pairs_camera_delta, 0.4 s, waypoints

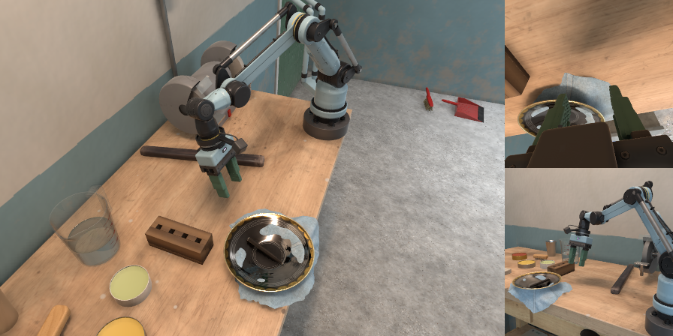R -58 42 854, 26 80 54, 45 -60 66, 53. Camera 713, -1 -73 -68

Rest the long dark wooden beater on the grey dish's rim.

position x=-41 y=-61 z=+86 rotation rx=+11.8 ry=-20.8 rz=+7.8
